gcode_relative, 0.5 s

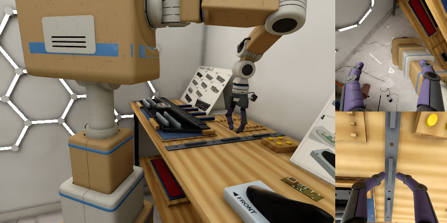R 205 -490 56, 0 0 -100, -77 -64 0, 22, tips 0 -20 146, 0 19 147. L 255 256 171, 0 0 -100, 0 -100 0, 126, tips 0 75 146, 0 -74 147. Base. Camera -586 -478 328, 91 32 -27, 34 -94 3

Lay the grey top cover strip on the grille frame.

T1 G91 G1 X-6.6 Y10.4 Z-23.0 A-0.6 B0.0 C-0.7 S21.8
